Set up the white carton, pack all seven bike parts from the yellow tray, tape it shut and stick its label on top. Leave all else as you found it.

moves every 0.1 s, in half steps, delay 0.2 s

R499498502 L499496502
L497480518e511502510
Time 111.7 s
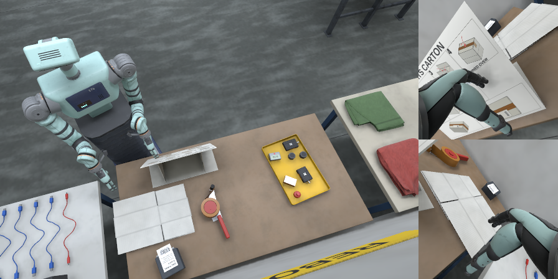C564 R360817341500600500555500416081t513490603i518589604m503590605e304819398 L407832392500600500445500584081t513510603i518411604m503410605e375824472

L497456542497502501500e529504526
L519474541493510502500e575502551
L554520522488520504500e626492579
L579530517491518507500e634478575
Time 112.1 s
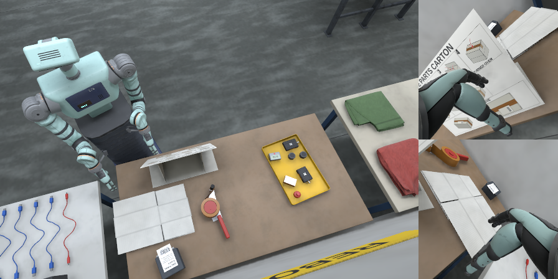C564 R360817341500600500555500416081t513490603i518589604m503590605e304819398 L408827398500600497448502585081t513510603i518411604m503410605e383824479

L591508525498510506500e602472546
L585472525504502501500e570476513
R496496500 L568438519508492496500
L553418513508484495500
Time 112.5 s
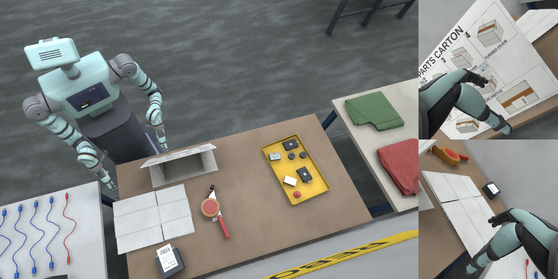C564 R360817341500600500555500416081t513490603i518589604m503590605e304819398 L427829402496600495456502590081t513510603i518411604m503410605e406819489

L542408507508480495500
L535402498507476494500
L526398493503472492500
L518398487500472494500e572446433
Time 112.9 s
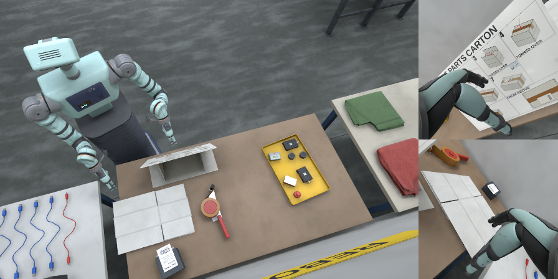C564 R360817341500600500555500416081t513490603i518589604m503590605e304819398 L438810404499600500443499582081t513510603i518411604m503410605e417815477

L513394483500472494500e632394472
L510394485498470495500e662332505
L505396487495468496500e646294516
L502396490494468500500e600286507
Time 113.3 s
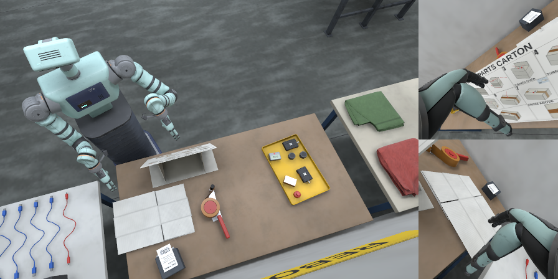C564 R360817341500600500555500416081t513490603i518589604m503590605e304819398 L442787400505600500427503568081t513510603i518411604m503410605e442792469

L500396489492468499500e553302496
L497422490494474500500e523366496
L495464496e505444498
hold
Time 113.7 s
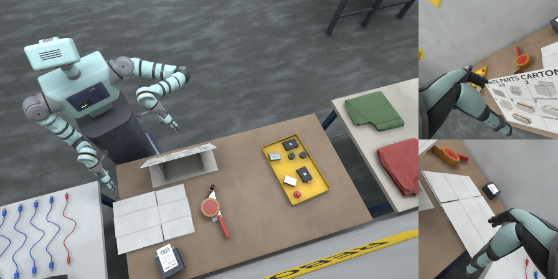C564 R360816341500600500555500416081t513490603i518589604m503590605e304819398 L443767398507600497413508549081t513510603i518411604m503410605e457751470

L499496502
Lm500501500
R490480486499490497500e490496471 L484504479501504509500t500494501i500506501m500506500e497502480
R478452462498476495500e472486426 L465516444505510521500t500489501i500511501m500512500e494500453
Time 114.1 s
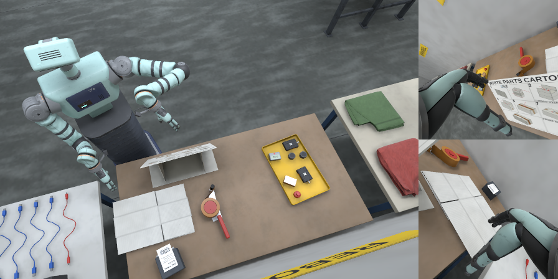C564 R360817341500600500555500416081t513490603i518589604m503590605e304819398 L443766398506600497413507548081t513510603i518411604m503411605e457749470

R464434448500468496500e465474399 L452522422507516528500t500489501i500512501m500512500e487510431
R452424450502468501500e464462395 L446524416506516530500t500488500i500511500m500512500e481530425
R443418464504472506500e457452392 L439528422506516530500t500489500i500511500m500512500e474540422
R440416478505478508500e430436384 L437528430507518528500t500495500i500502500m500502500e468542424
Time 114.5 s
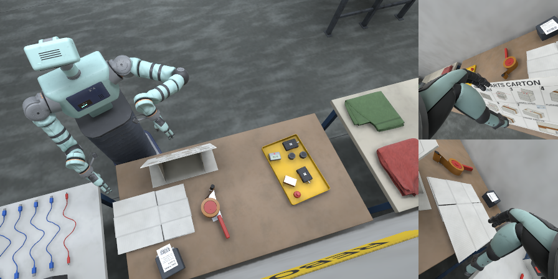C564 R353804331501600500571499430081t513490603i518589604m503590605e298814378 L434771383486599502418488556061t513498605i518424606m504424605e455751456

R436416489507482509500e390408376 L432526436507520526500t501483498i500510499m500506499e462540424
R432416500510486512500e368378385 L427526439507520526500t500497500i500503500m500503500e456538428
R429418508512492513500e371360411 L419526442507518526500t500489499i500509499m500506499e453536431
R431420513514496514500e393364443 L418526446508518524500t499504500i500498500m500501500e448534434
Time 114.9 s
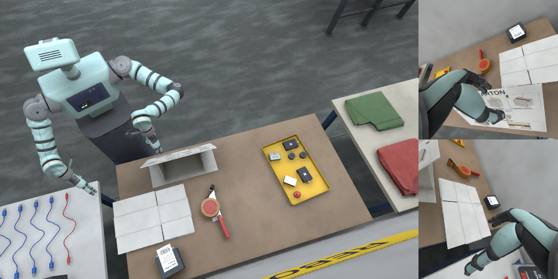C564 R339786327493600503580508441081t513490603i518589604m503590605e276794352 L419778368467594512432468565039t513485604i518434605m504432605e447759440

R450442514512498509500e436408472 L416528452509518522500i500498500e444530439
R480474508 L415526458507518522500e442526442
R499494504 L438520471505514517500
L474508488
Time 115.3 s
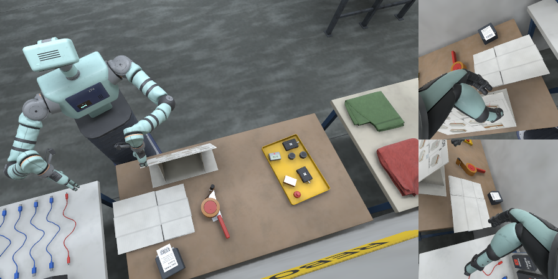C564 R328774329486599510581517443081t513490603i518589604m503590605e260774345 L400784356454585524448452571042t512488604i518433605m504433605e435765426

hold
L500496506
hold
hold
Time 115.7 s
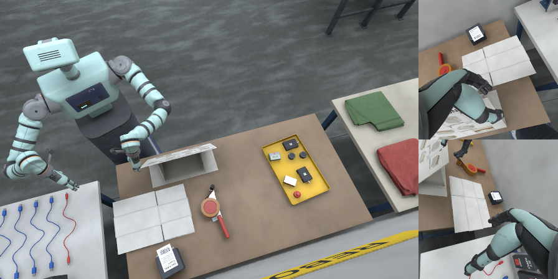C564 R329774329486599510581517443081t513490603i518589604m503590605e260774345 L396785354452584526452450572043t512488604i518433605m504433605e433766424

hold
R500496504 L500496504
R500494504
hold
hold
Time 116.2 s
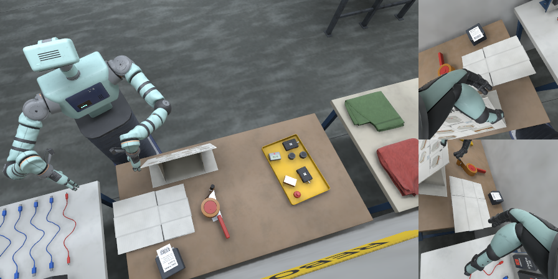C564 R329774329486599510581517443081t513490603i518589604m503590605e260773344 L396785355452584525452450572043t512488604i518433605m504433605e433766424

L501496503
B500503499
B502510495
R504496506499500502500 B504520491
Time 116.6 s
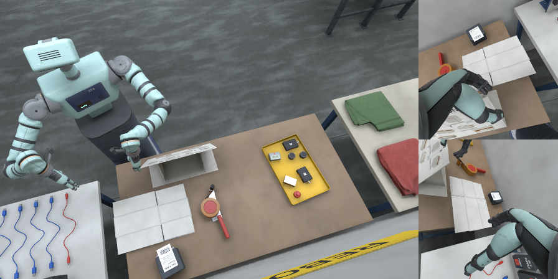C564 R329774329486599510581517443081t513490603i518589604m503590605e260773345 L396785355452584526452450572043t512488604i518433605m504433605e434766424

B505529487
B507538483
B509546479
B510553476
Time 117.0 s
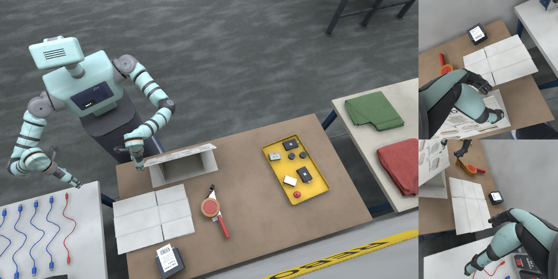C564 R335774334486598511578517440081t513490603i518589604m503590605e268772352 L404785357453584527454450574043t512488604i518433605m504433605e444766425

B511558473
B512562471
B513564471
B513565471
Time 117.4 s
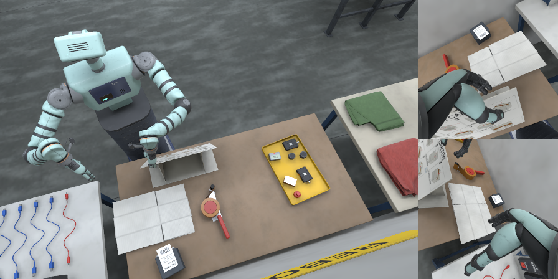C564 R350774343487598512573517434081t513490603i518589604m503590605e284773367 L420785360455584531461450577043t512488604i518433605m504433605e465766425

B513564470
B512562471
B511558473
B510553476
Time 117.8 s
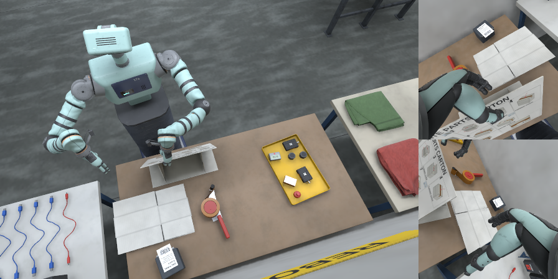C564 R368774352488598513567518428081t513490603i518589604m503590605e303773381 L439785363458584535468450581043t512488604i518433605m504433605e489766423

B509547479
B507539482
B506530486
B504521490
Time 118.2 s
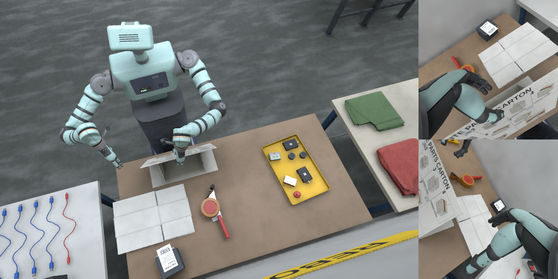C564 R381773358489598514562518423081t513490603i518589604m503590605e318773391 L453785363460584538474450583043t512488604i518433605m504433605e507766420

B502512495
hold
hold
hold
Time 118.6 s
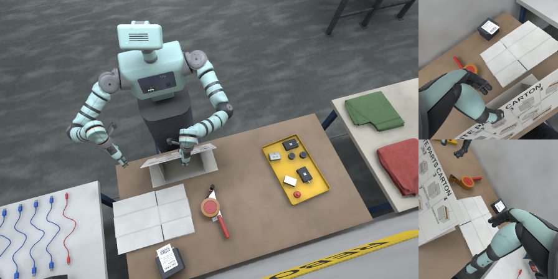C564 R385773359489598514560518422081t513490603i518589604m503590605e323773394 L457785363461584539475450583043t512488604i518433605m504433605e512766418

hold
hold
hold
hold
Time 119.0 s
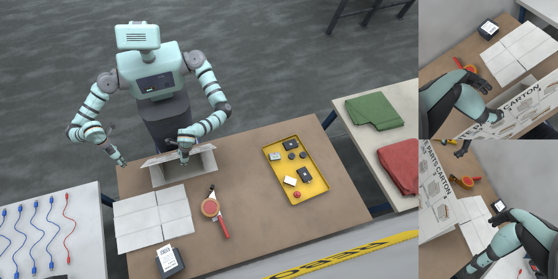C564 R384774359489598514560517422081t513490603i518589604m503590605e323773394 L456785363461584539475450583043t512488604i518433605m504433605e512766419

hold
L499496504
hold
L498516506
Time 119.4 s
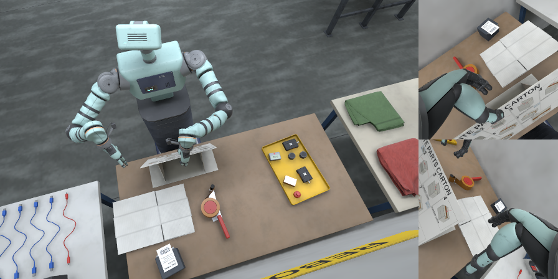C564 R384774359489598514560517422081t513490603i518589604m503590605e323773394 L456785363461584539475450583043t512488604i518433605m504433605e512766419

L491554514500502500500
L485574522
L485568529e494558521
L489554530e496550522
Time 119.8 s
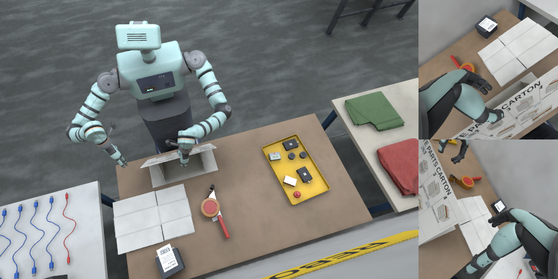C564 R384774359489598514560518422081t513490603i518589604m503590605e323773394 L454795365462584539476450583043t512488604i518433605m504433605e512773421

L492544527e499540521
L497530520
L500514513
hold
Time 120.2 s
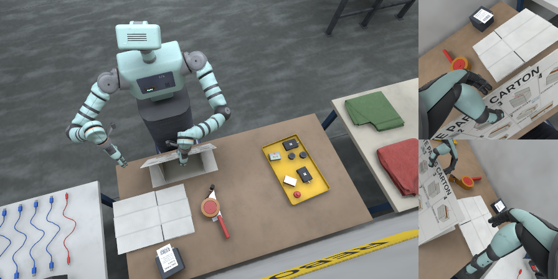C564 R384774359489598514560517422081t513490603i518589604m503590605e323773394 L452806371462584539476450583043t512488604i518433605m504433605e511782425

hold
hold
Lt500495500i500505500m500504500
L501498503
Lt500495500i500505500m500504500
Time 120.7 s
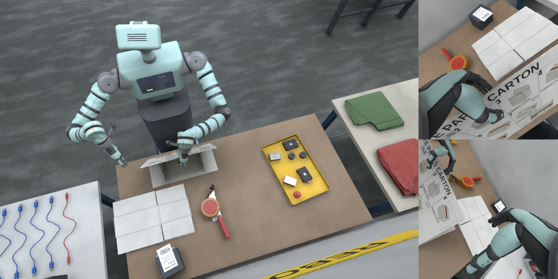C564 R384774359489598514560518422081t513490603i518589604m503590605e323773394 L452806371462584539476450583042t512488604i518434605m504433605e511782426

Lt500496500i500505500m500504500
Lt500497500i500505500m500504500
Lt500497500i500505500m500504500
Lt500497500i500505500m500504500
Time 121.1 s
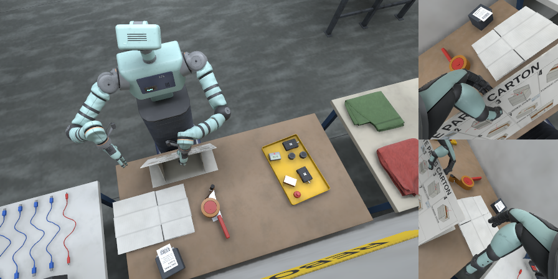C564 R384774359489598514560518422081t513490603i518589604m503590605e323773394 L452806371462584539476450583030t513482604i518440605m504439605e511782426

Lt500497500i500505500m500504500
Lt500497500i500505500m500504500
Lt500497500i500505500m500504500
Lt500497500i500505500m500504500
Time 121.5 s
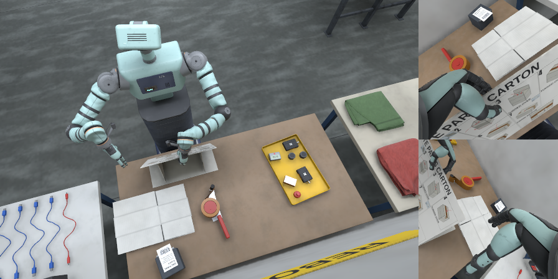C564 R384774359489598514560518422081t513490603i518589604m503590605e323773394 L452806371462584539476450583022t513479604i518446605m504444605e511782426

Lt500496500i500505500m500504500
Lt500496500i500506500m500504500
Lt500496500i500506500m500504500
Lt500496500i500506499m500504500
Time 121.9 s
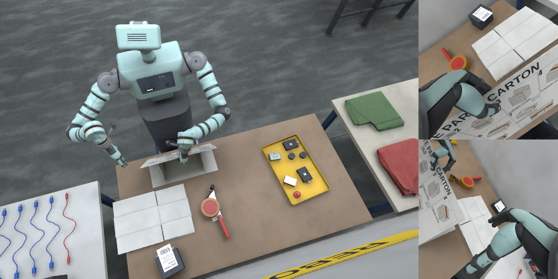C564 R384774359489598514560518422081t513490603i518589604m503590605e323773394 L452806371462584539476450583013t513475604i518452606m504448605e511782426

Lt500496500i500501499m500504500
Lt500496500m500504500
Lt500496500i500499500m500504500
Lt500496500m500504500
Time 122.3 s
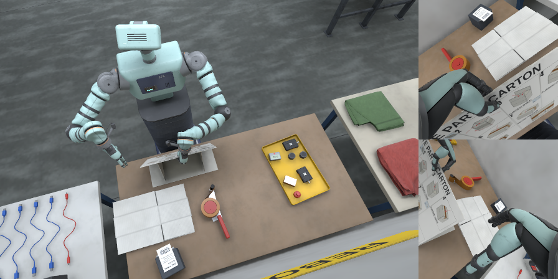C564 R384774359489598514560518422081t513490603i518589604m503590605e323773394 L452806371462584539476450583004t513471604i518455605m504453605e511782426

Lt500496500i500499500m500504500
Lt500496499i500503499m500501499
Lt502483493i499511495m500505497
Lt504472485i498519491m500509494
Lt504468481i498520488m501511493
Li498521488m501512493
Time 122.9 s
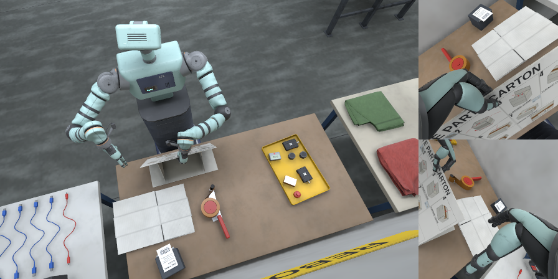C564 R384774359489598514560518422081t513490603i518589604m503590605e323773394 L452806371462584539476450583000t513467604i518456605m503456605e511782426

hold
L501496503
hold
hold
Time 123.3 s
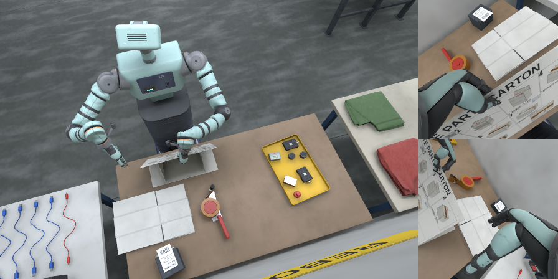C564 R384774359489598514560518422081t513490603i518589604m503590605e323773394 L452806371462584539476450583000t513466604i518457604m506456604e511782426

hold
hold
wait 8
L502494507498500499500
L500492511
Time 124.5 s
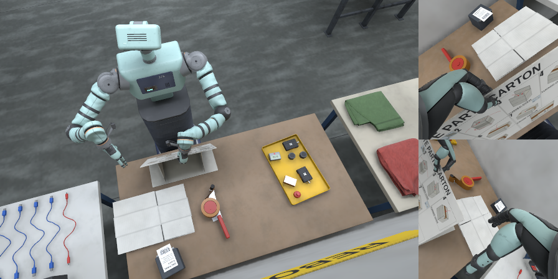C564 R384774359489598514560518422081t513490603i518589604m503590605e323773394 L452806371462584539476450583000t513466604i518457604m506456604e511782426

L498492510498500499500
L499492508496500499500
Lt505470482m498513493
hold
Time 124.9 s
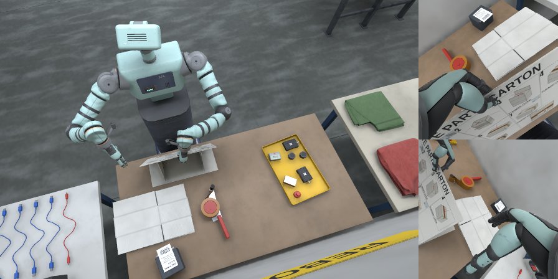C564 R384774359489598514560518422081t513490603i518589604m503590605e323773394 L452806372462585538475452584000t513466604i518457604m506456604e512782426

hold
L495484526490500498500m500512494
L488472551481500495500
L487470557479500494500e519502513
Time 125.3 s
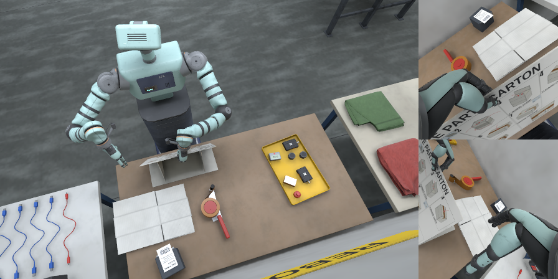C564 R384774359489598514560518422081t513490603i518589604m503590605e323773394 L451805373463586536475454585000t513466604i518457604m503456605e514782427

L489470553479500494500m499513493
L490466545482500496500
L491458537489502496500
L495442519494500498500i498520489m501511493
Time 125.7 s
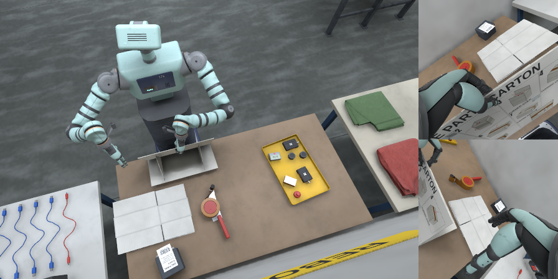C564 R384774359489598514560517422081t513490603i518589604m503590605e323773394 L448799384467592521473470591000t514466604i518457604m504456605e518781429

L500436506498500499500
L500456504m502509494e500468487
L501482503e497496497
Le498502499
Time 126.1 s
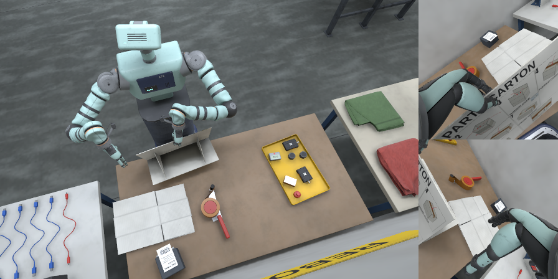C564 R384774359489598514560518422081t513490603i518589604m503590605e323773394 L447788387469593516473475593000t514466604i518456605m501458604e520771425

L501496503i498522488
L508494503
L534496506499496502500
L562496510497494503500
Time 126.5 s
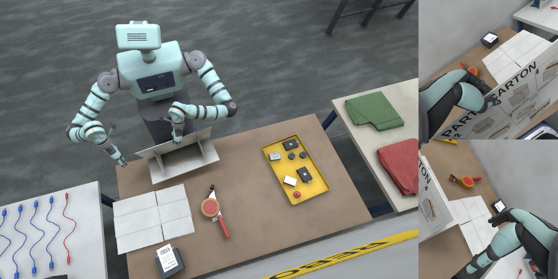C564 R384774359489598514560518422081t513490603i518589604m503590605e323773394 L447788387469593517473474593000t514466604i518456605m504457605e520771425

L578496514496494505500e552522556
L580496515497492503500e547524558
L577496511497492503500e545518557
L575496511497492503500e542516560
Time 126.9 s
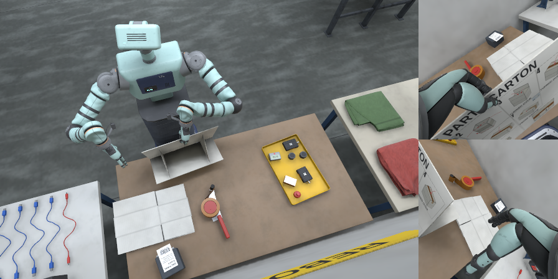C564 R384774359489598514560517422081t513490603i518589604m503590605e323773394 L461788389465593513470475592000t514466604i518457605m504457605e531775437

L575496511497492503500
L574496513495494502500
L575496515495492502500e528516564
L575496517497490501500e524514562
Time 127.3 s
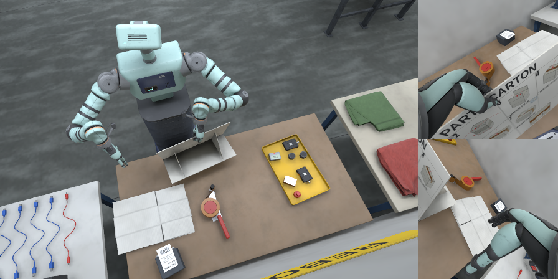C564 R384774359489598514560518422081t513490603i518589604m503590605e323773394 L478787391462592508465477591000t514466604i518457605m504457604e539778451

L575496517499486502500
L574496519500480500500t503470482i498522487m501510494
L573498523501476498500e521494557
L570496524501474498500e517496553
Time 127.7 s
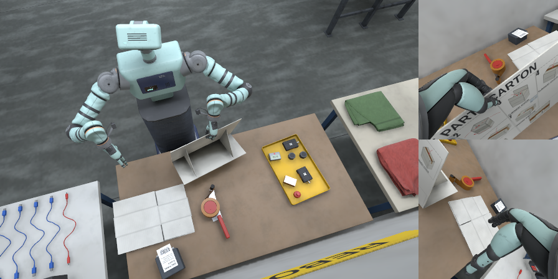C564 R385774359489598514560518422081t513490603i518589604m503590605e323773394 L495787394460591502457479588000t514466604i518457605m504457604e545779466

L570496524500474500500
L570496524500474500500
L572496525501474498500
L573496523501474498500e505496544
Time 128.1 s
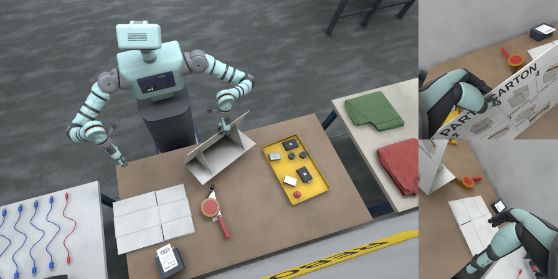C564 R385774359489598514560518422081t513490603i518589604m503590605e323773394 L511787399460591495441479578000t513466604i518457605m503457604e548777479

L572496518501474498500
L571496509500474500500
L568496495500472500500
L566496484501470498500e502500490
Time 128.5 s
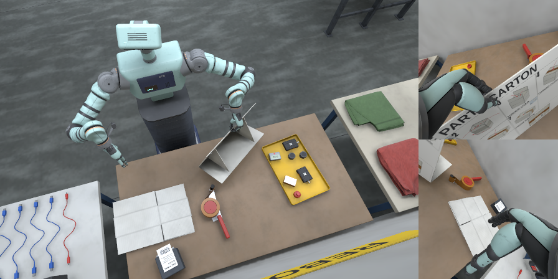C564 R385773359489598514560518422081t513490603i518589604m503590605e323773394 L527787403462592487426479564000t513466604i518457605m503457604e549776488

L561496469501472498500e500502472
L556496457498474499500
L552494451498474499500
L547496447501474498500
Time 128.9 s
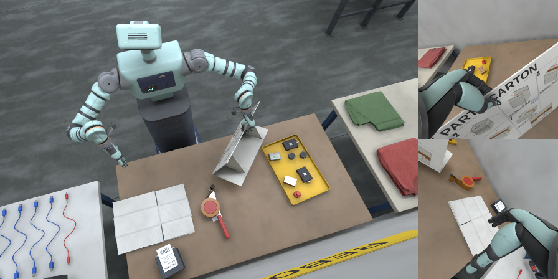C564 R385773359489598514560518422081t513490603i518589604m503590605e323773394 L543787398466592480414478547000t513466604i518457605m503457604e549775483

L544496444501474498500e491500437
L539494440498474499500
L526494435498474499500
L512494432499472497500
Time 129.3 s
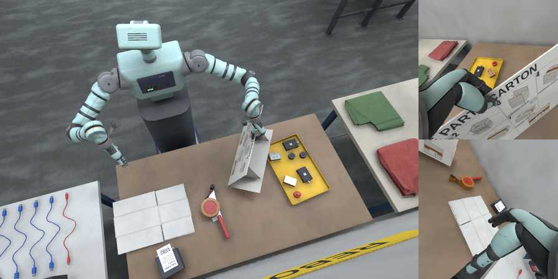C564 R385773359489598514560518422081t513490603i518589604m503590605e323773394 L553788387470592474408478531000t513466604i518457605m503457604e549774474

L496492430499472497500
L481492429499472497500
L470494431499472497500
L463494433498474499500
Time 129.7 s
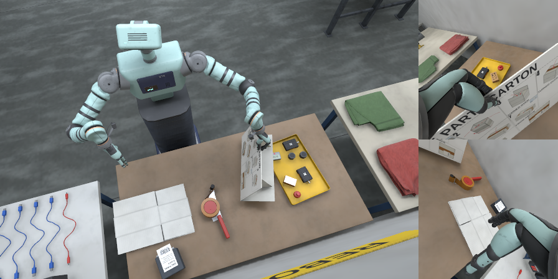C564 R385774359489598514560518422081t513490603i518589604m503590605e323773394 L557788370477592468403478509000t513466604i518457605m503457604e543771453

L462492435498476499500t503470483m501509496
L465492444499478497500
L478492468
L491492490498496499500
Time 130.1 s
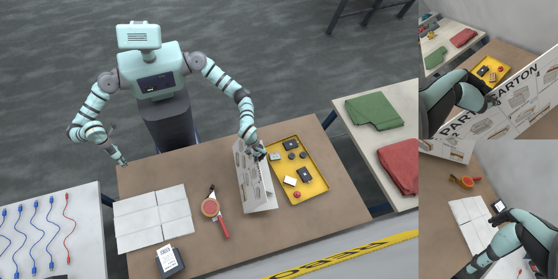C564 R385774359489598514560518422081t513490603i518589604m503590605e323773394 L551788355484592464403478489000t513466604i518457605m502457605e534769437

hold
hold
Lt503470483m503510494
hold
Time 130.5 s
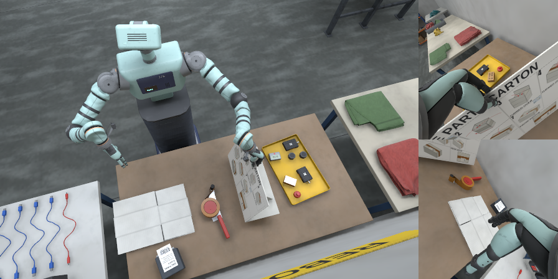C564 R384774359489598514560518422081t513490603i518589604m503590605e323773394 L549788352485592463403479486000t513466604i518457605m501457605e533768436

L495494502
L495494502
hold
hold
